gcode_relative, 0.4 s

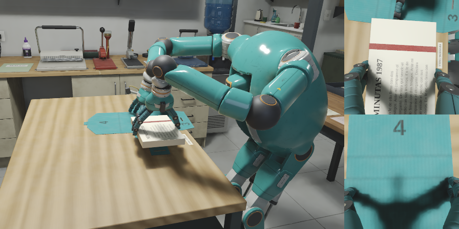R 560 -88 842, 33 -4 -94, -6 -100 2, 126, tips 0 -98 130, 12 96 133, -12 97 132. L 536 165 918, 0 -32 -95, -100 1 0, 126, tips 0 76 145, 12 -73 146, -12 -73 146. Base. Camera 778 1070 1335, -29 -89 -36, -95 30 4

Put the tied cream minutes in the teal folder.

T1 G91 G1 X-0.3 Y-6.9 Z30.9 A0.0 B0.1 C0.8 S126.1
T2 G91 G1 X-4.9 Y4.2 Z0.7 A0.0 B0.0 C0.0 S116.9
